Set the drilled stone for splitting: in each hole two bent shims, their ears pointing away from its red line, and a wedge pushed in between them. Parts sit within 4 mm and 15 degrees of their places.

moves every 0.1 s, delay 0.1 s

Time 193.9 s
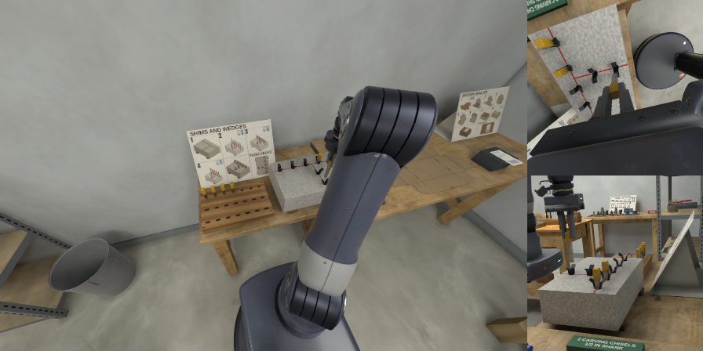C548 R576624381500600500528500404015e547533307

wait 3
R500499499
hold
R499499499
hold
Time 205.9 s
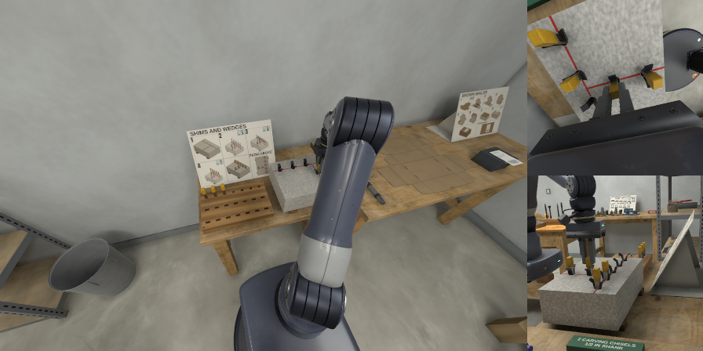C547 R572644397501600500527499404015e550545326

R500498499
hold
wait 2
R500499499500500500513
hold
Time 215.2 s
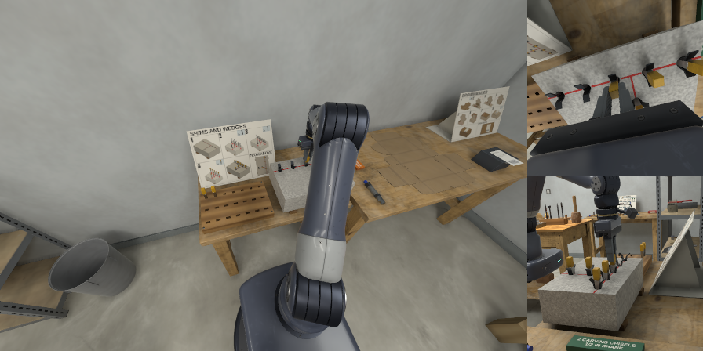C548 R559644410500600501596500527015e546550333

hold
R500501498
R500499498
R500498498
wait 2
R501498498500500500513
hold
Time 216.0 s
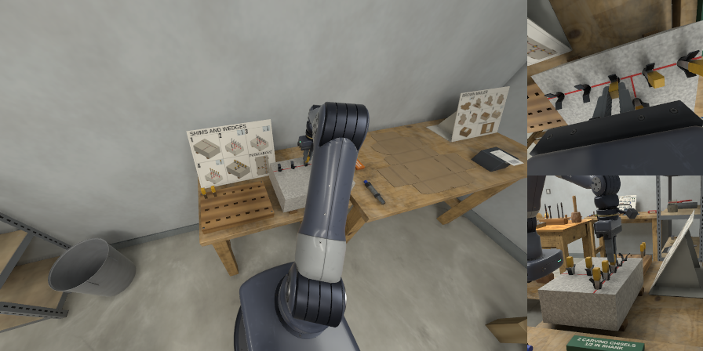C548 R559644410500600501596500527015e546550333

hold
hold
R500491499
R500476499
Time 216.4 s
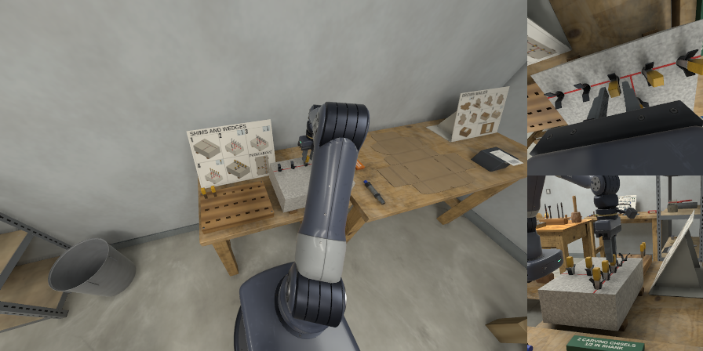C548 R560643410500600501596500527028e546550333

R486473495499500500500
R461484488
R443496483
R437499481
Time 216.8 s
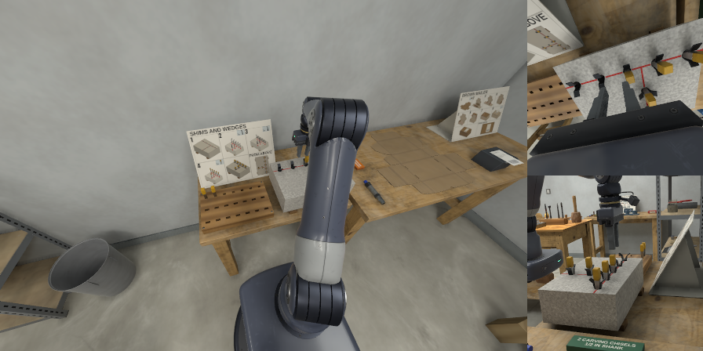C548 R549635407500600500596500527028e542546329

R438500481
R439501482
R439503482
R439503482
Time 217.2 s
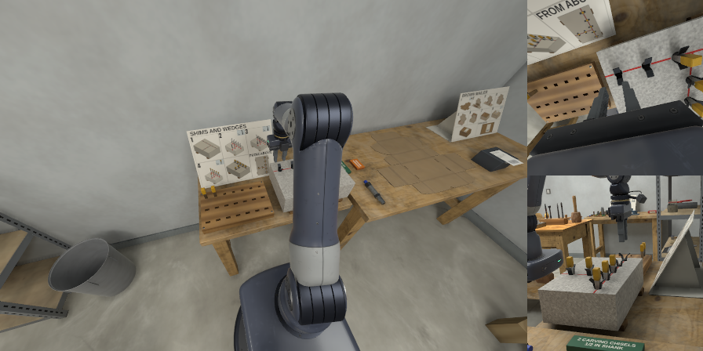C548 R522636399500600500596500527028e531541323

R438504481
R440505482
R440507482
R439508482
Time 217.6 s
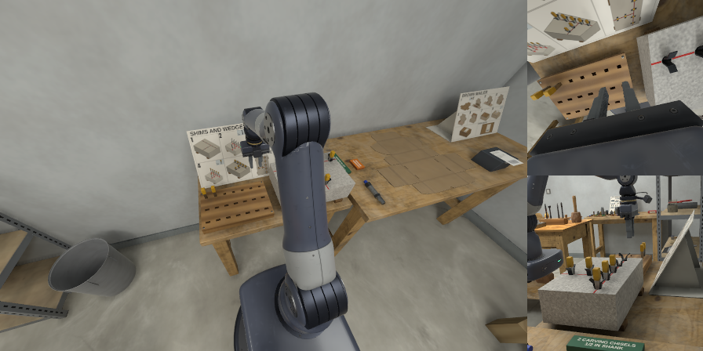C548 R495638392501600500596499527028e520541320

R440509482
R440511482
R442514483
R442517483
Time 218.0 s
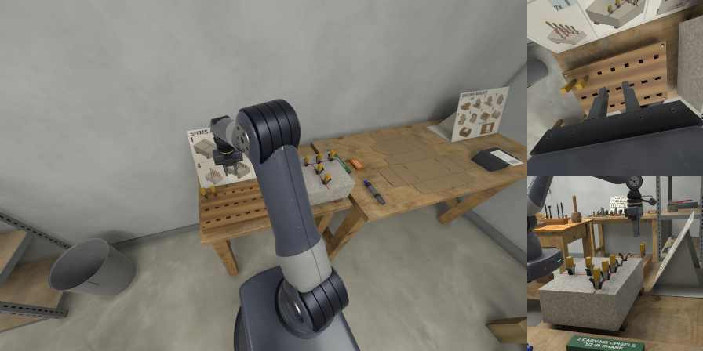C548 R468643384501600500596499527028e508544319

R452520486
R466523490
R482519494
R494509497
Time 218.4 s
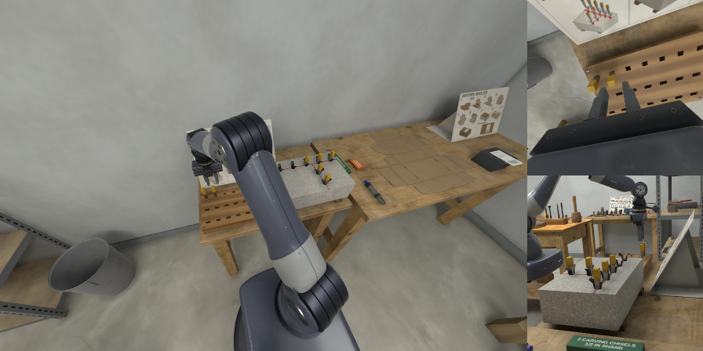C548 R450652379501600500596499527028e496550321

R500502499
hold
hold
hold
hold
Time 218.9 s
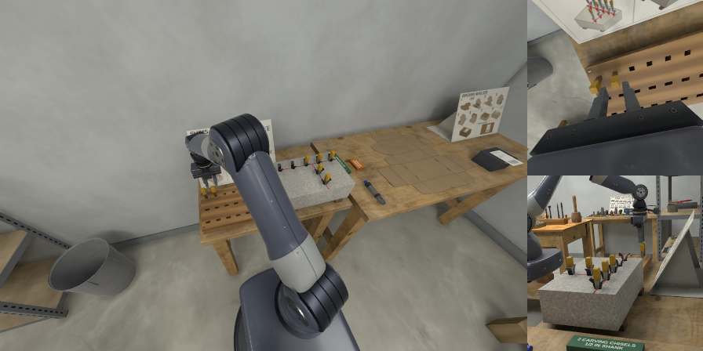C548 R449654379500600500596500527028e494552321

hold
R503499500
hold
hold
hold
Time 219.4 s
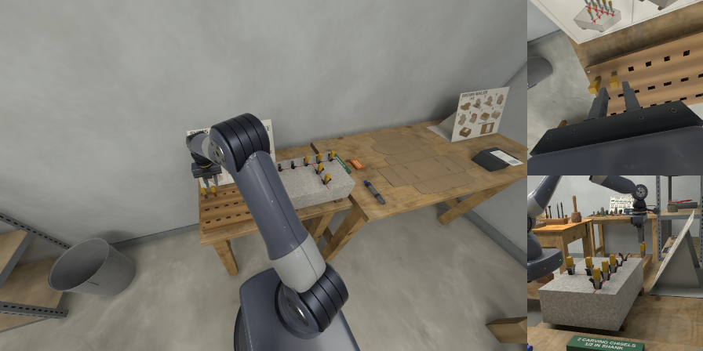C548 R449654379500600500596500527028e495552321

R501509500
R501519501
R501520501
R501514500500500500472
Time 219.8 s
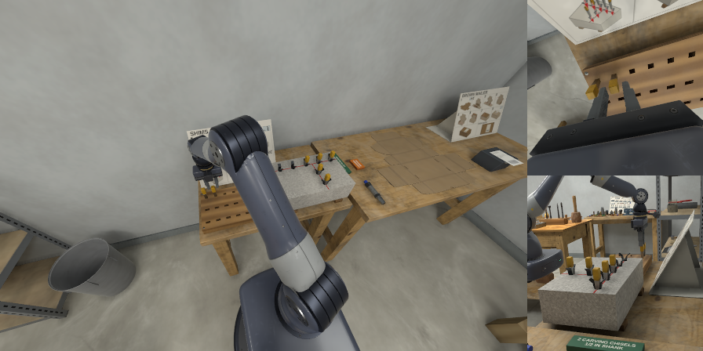C548 R449659379500600500596500527028e494553323

R501507499
hold
hold
R502496499
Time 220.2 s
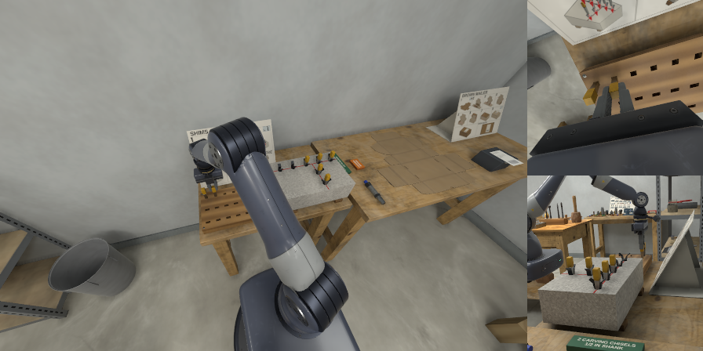C548 R449662379500600500596500527015e493555324

R502479499
R504459501
R515448504
R530447508
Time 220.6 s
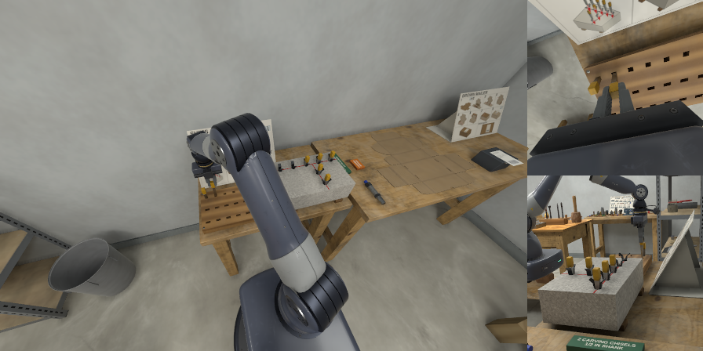C548 R450650380500600500596500527015e495552322

R544457511
R553466514
R558473516
R560478516
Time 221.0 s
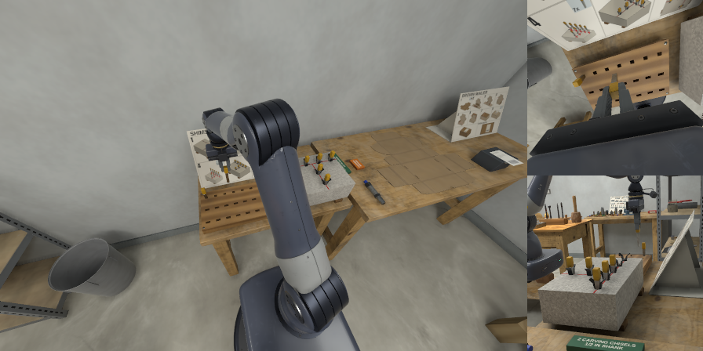C548 R470633385500600500596500527015e507543317

R561483517
R563486517
R562488517
R563490517
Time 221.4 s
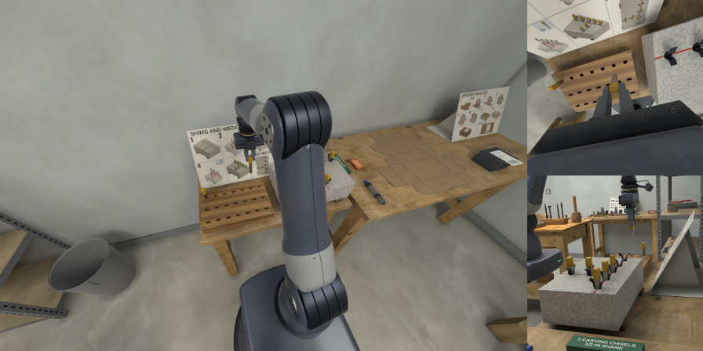C548 R496626393500600500596500527015e519539316

R563492518
R564494518
R563496517
R560498517
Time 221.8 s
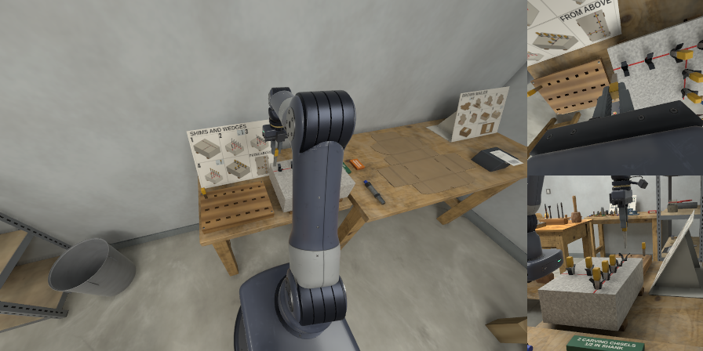C548 R524623400500600500596500527015e529539319

R550500514
R539501510
R520501505
hold
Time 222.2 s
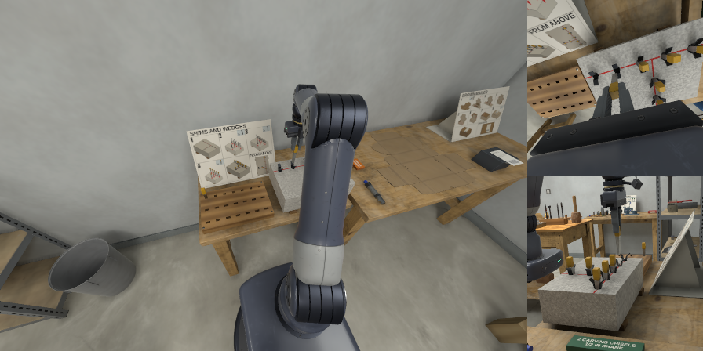C548 R543624406500600500596500527015e537542324

R500500499
hold
R500499499
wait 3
R499499499
R499499498
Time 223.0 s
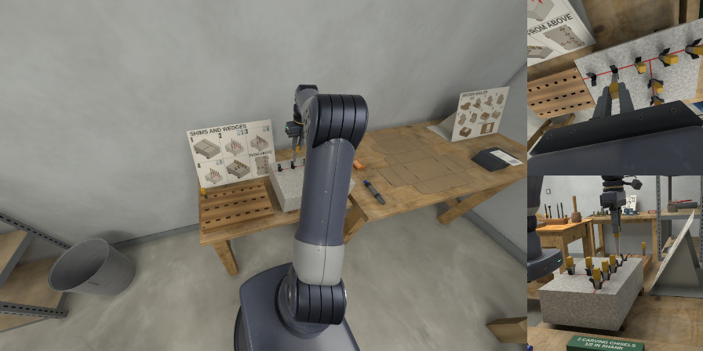C548 R543624406500600500596500527015e538542325

hold
hold
hold
R500511499501500500500
R500523500
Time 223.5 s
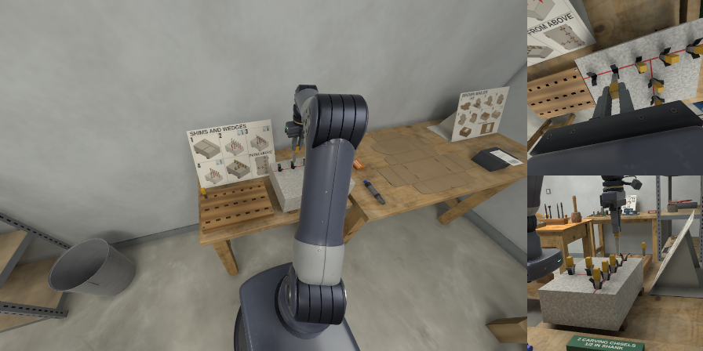C548 R543624406500600500596500527015e538542324

R500530500
R500529499
R500527499
R500522499
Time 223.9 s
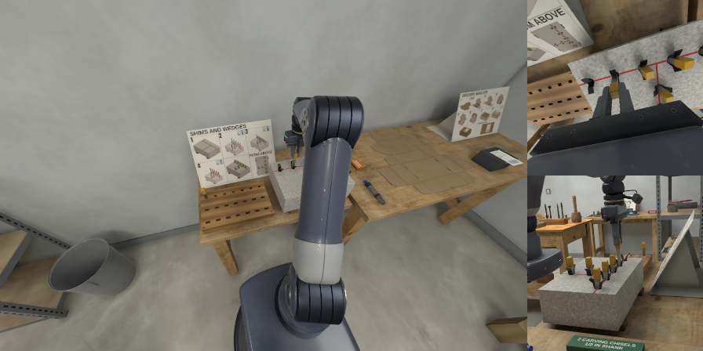C548 R543636406500600500596500527015e538545327

R500517499
R501512499
R501507499
hold
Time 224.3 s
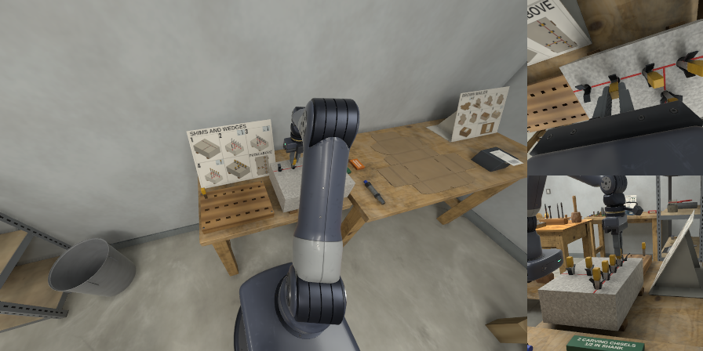C548 R543644406500600500596500527015e538547330

hold
R501501499
R501498499
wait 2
R501498499501500499513
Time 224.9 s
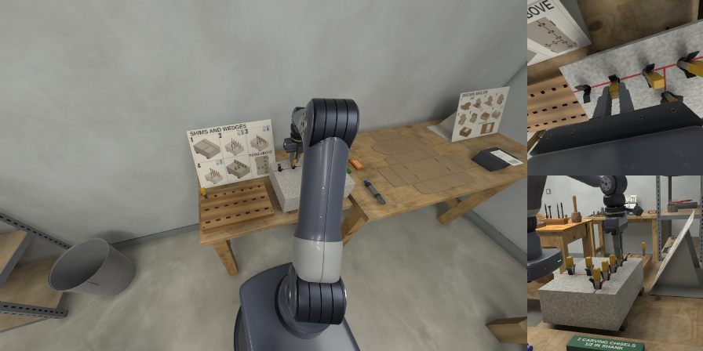C548 R543644406500600500596500527015e538547330

hold
hold
hold
R500491499
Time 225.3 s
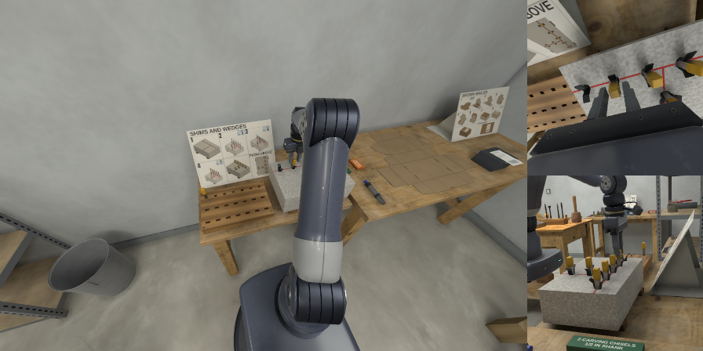C548 R543643406501600501596499527028e538546330

R500476498499500501500
R486473495
R463485489
R446495483
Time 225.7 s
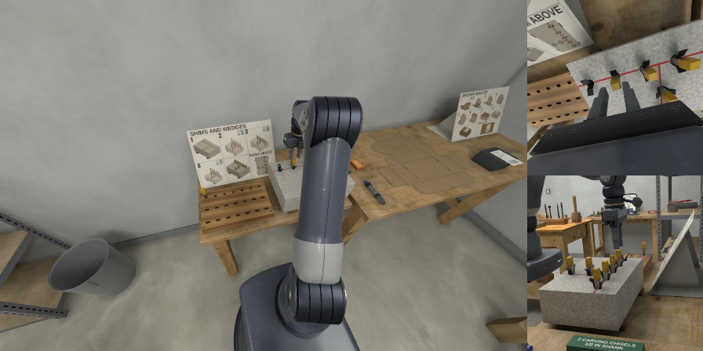C548 R541636405500600500596500527028e537544327

R441499482
R441501482
R442502482
R442502482
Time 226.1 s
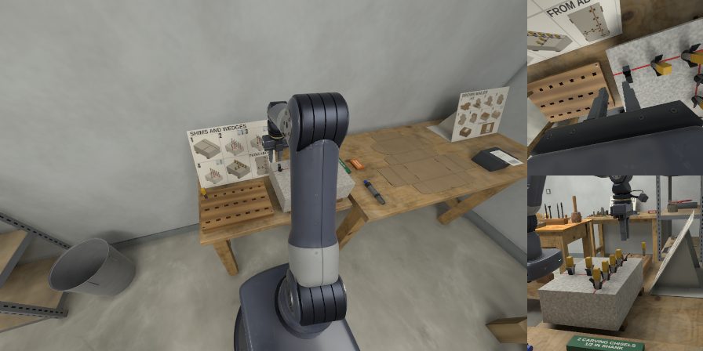C548 R517635398500600500596499527028e527541322

R442503482
R442504483
R443505483
R444507483499500501500
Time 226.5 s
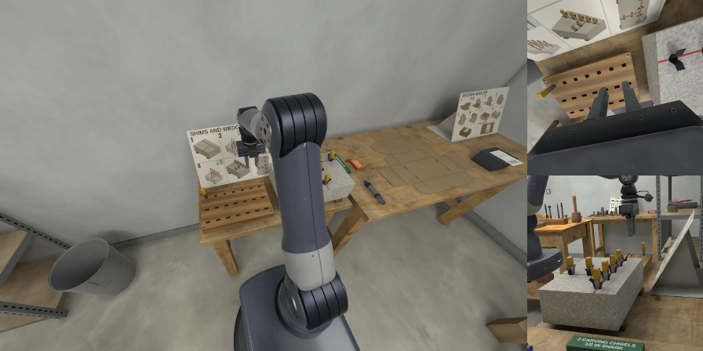C548 R491637391501600501596499527028e517541319

R443508483
R444509483
R444510483
R445514483
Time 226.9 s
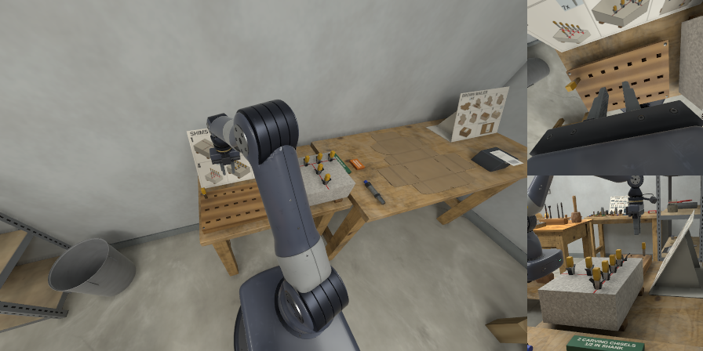C548 R466640384500600500596500527028e506544319

R445518483
R455521486
R470523491
R484519495
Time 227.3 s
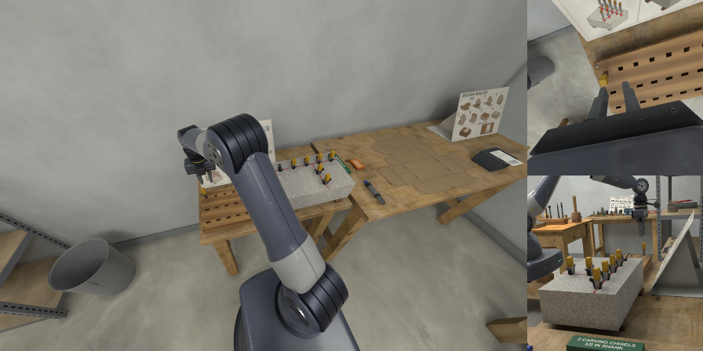C547 R443648377501600500596500527028e493552320

R495509498
R500501499
hold
hold
